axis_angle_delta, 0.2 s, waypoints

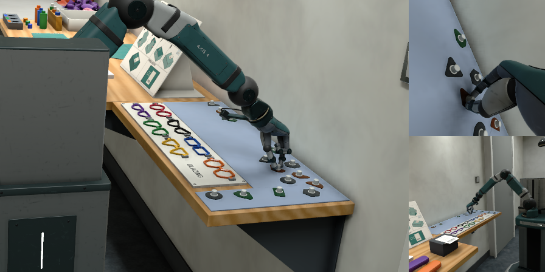R 70 -639 19, -24 -13 -96, 34 -94 4, 1, tips 15 36 124, 16 59 125, 6 44 69. Base. Camera -1384 203 653, 87 -37 -33, -36 -93 11

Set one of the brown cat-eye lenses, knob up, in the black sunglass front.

position: -0.1 0.0 0.0; rotation: 0.19 -0.61 -0.77 9.6; gripper: 0.0; thumb: 0.1 1.1 -0.3; index: 0.1 -1.0 -0.3; middle: 0.0 0.0 -0.2
base: 0.0 0.0 0.0
